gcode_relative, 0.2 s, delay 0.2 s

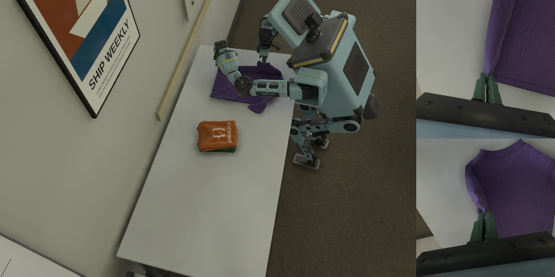R 409 53 116, -2 7 -100, -23 97 7, 4. L 678 118 40, 15 -15 -98, -19 97 -17, 5. Base. Camera -148 1505 1638, 33 -45 -83, -88 -47 -10

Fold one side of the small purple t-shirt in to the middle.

T1 G91 G1 X-3.3 Y14.8 Z-14.4 A0.5 B0.1 C0.0 S6.3
T2 G91 G1 X-1.2 Y5.2 Z-3.6 A-1.3 B-0.9 C-0.2 S6.1
